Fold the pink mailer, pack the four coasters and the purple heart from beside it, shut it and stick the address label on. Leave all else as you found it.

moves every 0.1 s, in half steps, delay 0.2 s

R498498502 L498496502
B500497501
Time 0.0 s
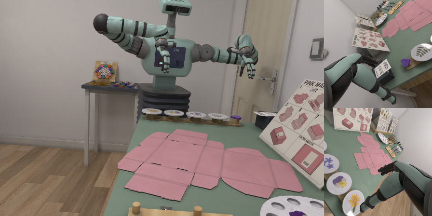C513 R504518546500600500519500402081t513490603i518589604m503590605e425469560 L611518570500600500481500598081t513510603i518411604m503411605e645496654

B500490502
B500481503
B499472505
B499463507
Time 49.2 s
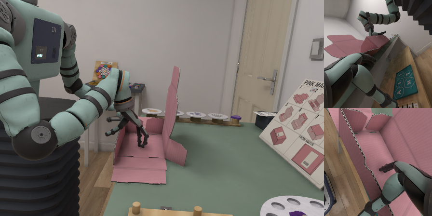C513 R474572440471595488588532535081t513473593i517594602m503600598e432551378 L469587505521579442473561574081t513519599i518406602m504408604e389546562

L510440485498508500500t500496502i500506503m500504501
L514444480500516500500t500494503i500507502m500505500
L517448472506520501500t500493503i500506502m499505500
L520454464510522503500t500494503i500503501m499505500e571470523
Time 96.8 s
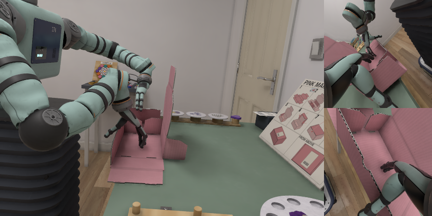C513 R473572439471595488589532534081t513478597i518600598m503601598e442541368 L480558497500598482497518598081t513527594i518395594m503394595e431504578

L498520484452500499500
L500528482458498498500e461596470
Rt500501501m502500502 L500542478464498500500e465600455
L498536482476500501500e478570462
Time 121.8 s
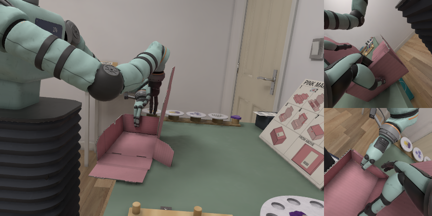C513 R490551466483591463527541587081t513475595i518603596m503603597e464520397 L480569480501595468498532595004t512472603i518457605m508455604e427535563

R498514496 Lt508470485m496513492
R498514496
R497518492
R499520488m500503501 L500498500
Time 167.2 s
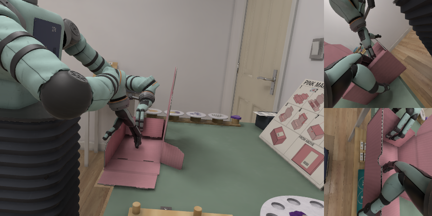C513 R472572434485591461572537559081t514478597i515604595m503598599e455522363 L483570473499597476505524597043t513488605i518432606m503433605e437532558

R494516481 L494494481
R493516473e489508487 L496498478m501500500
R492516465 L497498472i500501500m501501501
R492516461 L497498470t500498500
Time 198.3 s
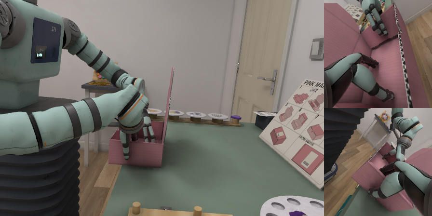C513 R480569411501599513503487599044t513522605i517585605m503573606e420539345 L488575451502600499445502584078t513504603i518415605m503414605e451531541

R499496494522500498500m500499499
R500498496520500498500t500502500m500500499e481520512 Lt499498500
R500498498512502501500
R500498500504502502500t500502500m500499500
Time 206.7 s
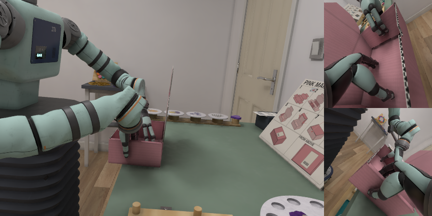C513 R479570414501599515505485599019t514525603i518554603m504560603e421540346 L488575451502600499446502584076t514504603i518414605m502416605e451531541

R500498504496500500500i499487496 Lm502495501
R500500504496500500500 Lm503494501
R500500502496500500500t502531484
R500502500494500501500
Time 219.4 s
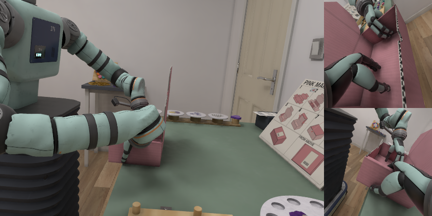C513 R478574413466592519513484598013t513530604i518554604m504558605e429536348 L487575451501600500445501584047t512488607i517431608m503427605e452531540

Lt501510500i501490499m500494500
Lt501511499i501491499m500496500
Rt500503499 Lt501512499i500494499m500497500
Lt501512498i500496499m500497500
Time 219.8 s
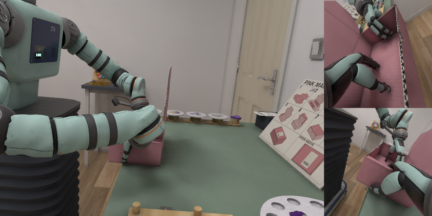C513 R478574413467593519512484598013t514531604i518554604m504559605e429536348 L488575450500600501446499584059t511491607i518421607m503418606e453531539

Rt500504499m500499500 Lt501513498i500497499
Rt500508497i500497499m500498499 Lt501513498i500497500
Rt501517493i500491497m500495498 Lt501510498
Rt502526487i499485495m500492497
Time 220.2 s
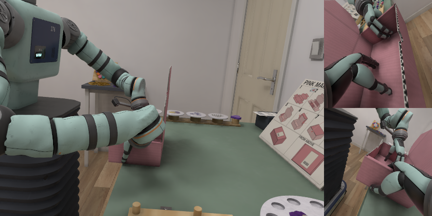C513 R478574413467593519512484598011t514531604i518553604m504557605e429536348 L488575450501600500446500584071t512499606i518416606m504416605e452531540

Lm500499500
Rt502525488 Lt501506499
Ri500488496m500498500
hold
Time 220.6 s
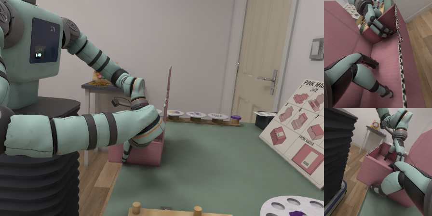C513 R478574413467593518512485598005t514533603i517549603m504551602e429536348 L488575450501600500446500584072t512500606i518416606m504416605e452531540

Rt503525487i500488495
Rm500498499
Rt501517493i500492497
Rt500504499i500498500m500499500
Rt500499500i500501500m500501500
Rt500499500i500502500m500502500
Rt500499499i500502500m500503500
Rt500499499i500503500m500504500
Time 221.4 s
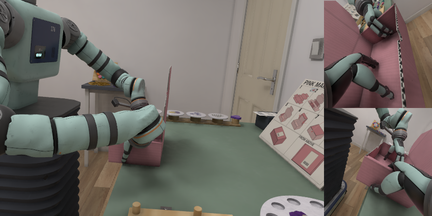C513 R478574413467593519512485598008t514530604i517550604m504552603e429536348 L488575450501600500446501584075t512503605i518415606m504416604e452531540

Rt500491500i500508501m500508501
Rt499482500i500514501m500514502
hold
Rt499490500i501507500m500507501
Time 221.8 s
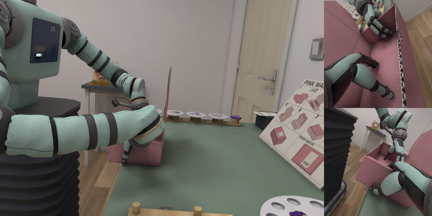C513 R478574413467593519512484598019t514526604i517556604m504557603e429536348 L488575450501600500446501584075t512503605i518415606m504416604e452531540

Rm500501500
Rm500499500
hold
hold
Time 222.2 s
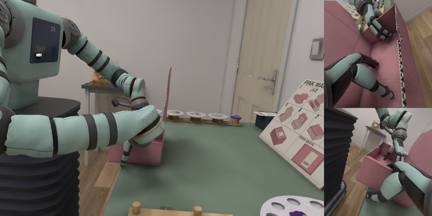C513 R478574413467593519512484598041t513512604i518565605m504566605e429536348 L488575450501600500446501584075t512503605i518415606m504416604e452531540

R494508501
R494496501
R496486500
R498474500
R498470502
R498476502
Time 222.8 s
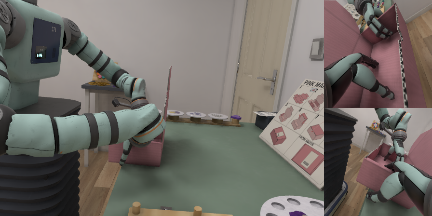C513 R478572413465592518513485598041t513512604i518565605m504566605e430534346 L488576450501600499446501584075t513504605i518416606m505417604e452531540

R498486500
hold
hold
hold
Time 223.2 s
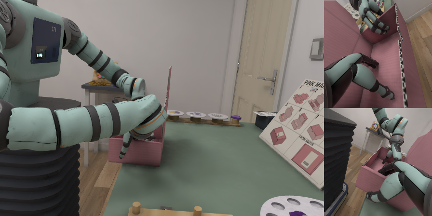C513 R477568413464592518513485598041t513512604i518565605m504566605e431533345 L488575450501600500446501584075t513504605i518416606m504416604e452531540

hold
hold
R500498504
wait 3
R504476502t500495501i500507501m500506501e506496501 L498494504t500491501i500514500m499511501
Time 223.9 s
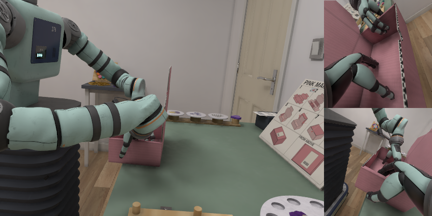C513 R478568413464592518513485598041t513512604i518565605m504566605e431533345 L488575450501600500446501584075t513504605i518416606m504416604e452531540

R508450503t500491501i500510501m500510501 L498468502t501477500i500522499m499516500
R504434504500500496500 L496428500t501464497i500528497m500519499
R493428507499498492500t500495500 L490402503t502466494i500522496m500513498
R471438511497498486500 L475398513500506500500t499513498i500488500m500494500e522454518
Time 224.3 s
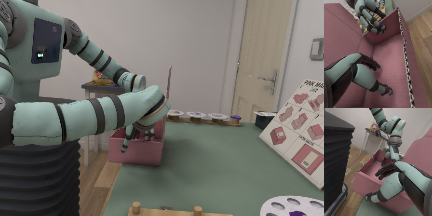C513 R479559414465592518513485598056t512505605i518574606m504574606e433529344 L488568450500600500446500584038t513484606i518436605m504431605e454527541

R467464512497500486500 L472430517500510502500m500490501
R483486508 L485470510t499526501
hold
hold
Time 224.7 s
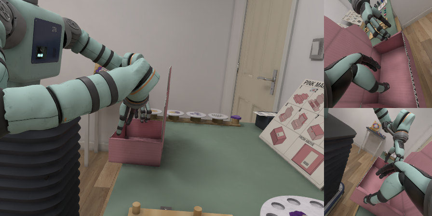C513 R475551415473595516511487598059t512504605i518575606m504575606e431526340 L484553453500600500449500586054t513493604i518426605m504426605e457520544

hold
R496498500
hold
hold
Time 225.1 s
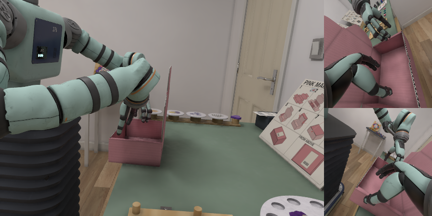C513 R475551415473595516511486598059t512503605i518575606m504575606e431526340 L484553452500600500449500586060t513497604i518425605m504425605e458520544

hold
R461488514497498486500 L455480527494528503500
R423480528493498475500 L413464551488556503500
R417492529497500472500 L401476555486564503500
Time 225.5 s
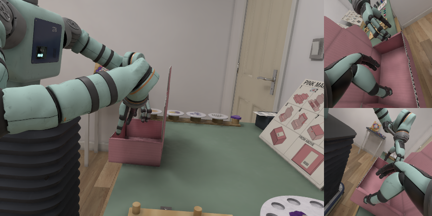C513 R472550416477596515510487599059t512503605i518575606m504575606e429526339 L480552454499600498457501590060t513497604i518425605m504425605e456519548

R428514524503500476500e437538497 L410502548484560504500
R445538516510500477500e418556509 L428536538477548496500
R463556508516502478500e402564520 L449564528471534489500e404564542
R480566504516504478500 L469576515474516485500
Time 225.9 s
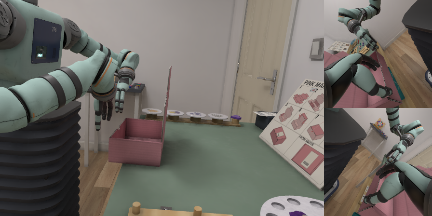C513 R457553421496598517507483598059t512503605i518575606m504575606e414534337 L461552464497599486498514599060t513497604i518425605m504425605e444520563

R494568501512504477500 L490572505482500482500
R510552499505506475500 L510552501492494477500
R522532498499506476500 L520532500497494476500
R516514498499504486500 L516514500499496486500
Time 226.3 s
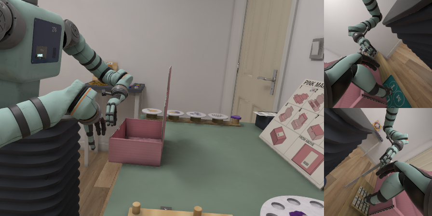C513 R456567422514595526507472596059t512503605i518575606m504575606e395545344 L459567466511595472507528596060t513497604i518425605m504425605e427533565

R504502500500502496500 L504502500
hold
hold
hold
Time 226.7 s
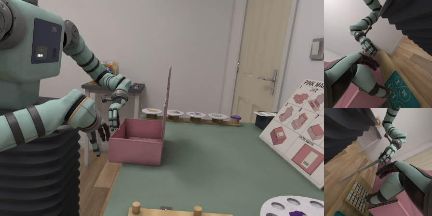C513 R459569422521594526507472596059t512503605i518575606m504575606e393546346 L462569466517594471507528596060t513497604i518425605m504425605e425534565

hold
hold
R498496498 L498496500
hold
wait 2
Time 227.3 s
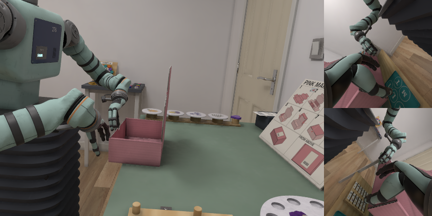C513 R459569422521594526507473596059t512503605i518575606m504575606e393546345 L462569466517594471507528596060t513497604i518425605m504425605e425534565

R512498501495502492500e501510512 L512498501503498492500
R524498501490504485500 L526498499506498485500
R526496501491504487500 L528496499509498487500
R528494503489502493500 L528494501511496489500
R543492506485500494500 L541494504513496491500
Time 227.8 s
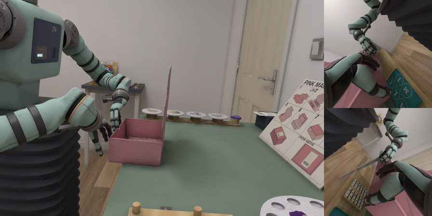C513 R462569422527594521507476597059t512503605i518575606m504576606e395548348 L466569466523594475508524597060t513497604i518425605m504425605e427535563

R563492509483500494500 L559492506515498492500
R586492511478500498500e603494523 L581490508521498494500e560478474
R600490514474498501500e622482531 L597490508526496495500e570472462
R608488515474496501500e625470537 L603488507526496497500e574464458
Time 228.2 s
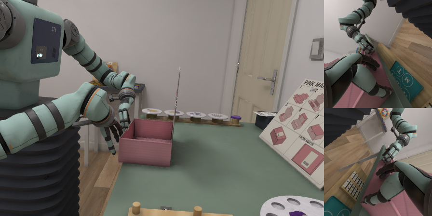C513 R474568423531594510506487599059t512503605i518575606m504576606e412547351 L477568467530594486507513599060t513497604i518425605m504425605e437531559

R610486515476496501500e617464544 L603488507526496497500e570462454
R604488515486498499500e596468548 L600490510516496498500e554472458
R598492512496498498500e573474549 L594494510506496499500
R585496509500498498500 L581494510500496498500
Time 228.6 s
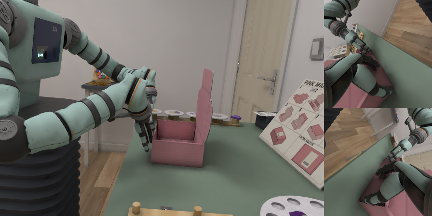C513 R502567426530595493503507600059t512503605i518575606m504576606e437540361 L504567470531595505504493600060t513497604i518425605m504425605e451524550

R571496509500498498500 L567496507
R549496505 L547496505500498498500
R528496503 L527496505
R512496501 L510496503
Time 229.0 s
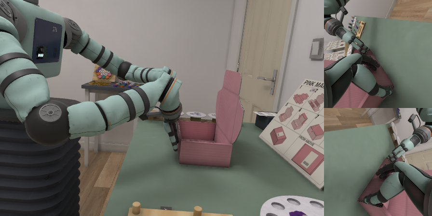C513 R517566428530595493502507600059t512503605i518575606m504576606e448535369 L518566472530595506502493600060t513497604i518425605m504425605e457521544

hold
hold
L498498500
R496494496 L496492502t500502500i500498500m500498500
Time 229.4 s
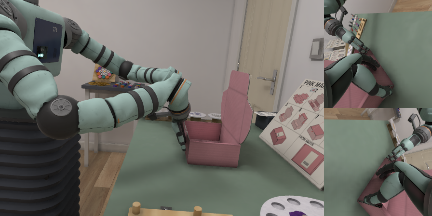C513 R520566428530595493502507600059t512503605i518575606m504576606e449535370 L521566472531595506502493600060t513497604i518425605m504425605e458521543

R484472486 L480458516t500507500i500493500m500493500
R471448469 L464426538t500512499i500489500m500487500
R469444453 L466432574t500516497i500484497m500484498
R476454440 L471456606498500502500t500517494i500483493m500482494
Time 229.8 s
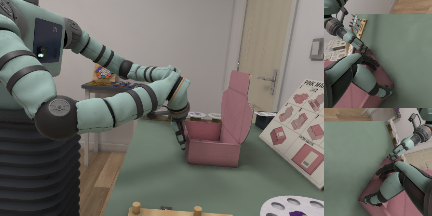C513 R518562426531595493502507600059t512503605i518575606m504576606e447533365 L518560475531595506502493600068t513501604i518420605m504421605e456517550

R479466432 L460478615497496506500t499518491i500483490m500484491
R478474426502502504500e473490453 L441492611497492510500t500515491i500485490m500485491
R470476425505506506500 L426498602497492512500t499510493i500492493
R458478428505508508500 L415502593495490515500t500505496i500493494
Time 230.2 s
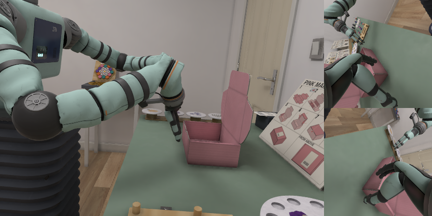C513 R513554412531595493502507600059t512503605i518575606m504576606e442530353 L509552497529596505499495600081t513521598i517402600m504400599e443511568

R445480439507512511500 L409506588494488515500
R434484451510516515500 L406508586494488515500i500497497
R427486459510518515500 L404508584495488515500
R424486464510518517500e437490456 L404510582494488517500
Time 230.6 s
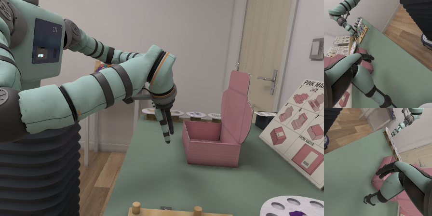C513 R503550398524597496510502599059t512503605i518575606m504576606e431527341 L490554517520598503491499600081t512528593i517394593m504393594e421502583

R422486468512520519500e434490461 L404512582494488517500
R424488470512520519500 L406510580496488517500
R437490474510516515500 L419508567495490513500
R448492481507512511500 L435506551497492510500e469436493
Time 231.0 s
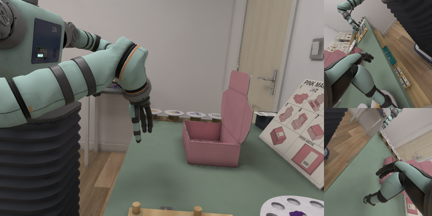C513 R486547391512599501525496597059t512503605i518575606m504576606e416524331 L469556535509600499482502598081t512528592i517393593m504393594e402483589

R454494485507510511500 L444506544497494510500e460480498
R467494487507508509500 L456504537497496508500e454508503
R483494494 L476498521e472510503
Le496500500
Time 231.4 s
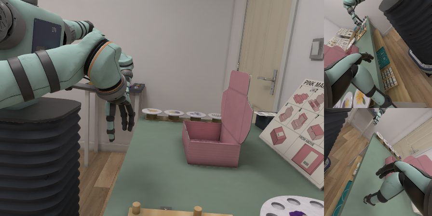C513 R475546386503600506535493593059t512503605i518575606m504576606e406522327 L454558546501600496476504597081t512528592i517393593m504393594e392477588

hold
hold
hold
hold
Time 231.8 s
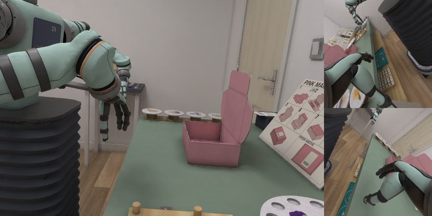C513 R474546386503600507535493593059t512503605i518575606m504576606e406521327 L454558547501600496476504597081t512528592i517393593m504393594e391477588

R496498498
hold
hold
hold
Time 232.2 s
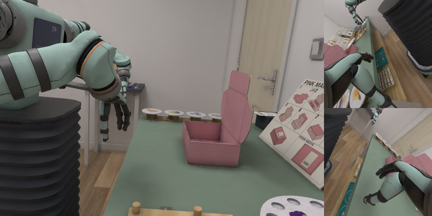C513 R474546386503600507535493593059t512503605i518575606m504576606e405521327 L454558547501600496476504597081t512528592i517393593m504393594e391477588

R498496498 B504500500
B515499500
B529498500
B542497499
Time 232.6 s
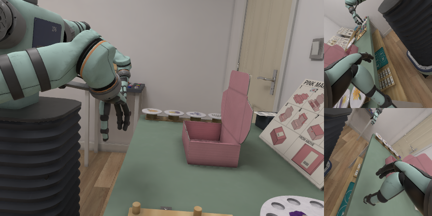C513 R477545386504600506535493593059t512503605i518575606m504576606e408521327 L456558547502600496476504597081t512528592i517393593m504393594e394477588

B552496499
B555496499
B553496500
B546496500
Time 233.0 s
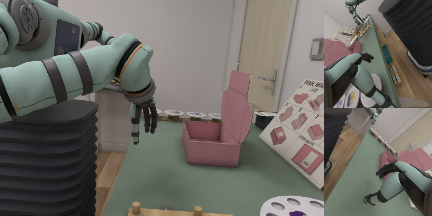C513 R499546383502600507535493593059t512503605i518575606m504576606e429521325 L479558545500600496476504597081t512528592i517393593m504393594e416477586

B534497499
B520499499
hold
L488494501
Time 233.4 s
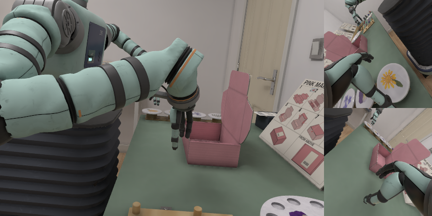C513 R514546382502600507535493593059t512503605i518575606m504576606e444521323 L495559543500600496476504597081t512528592i517393593m504393594e431477585

hold
hold
hold
hold
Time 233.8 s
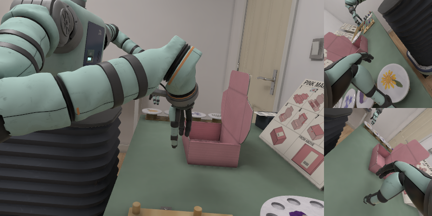C513 R513545382503600507535493593059t512503605i518575606m504576606e444521323 L493558543501600496476504597081t512528592i517393593m504393594e431477585

hold
hold
hold
hold
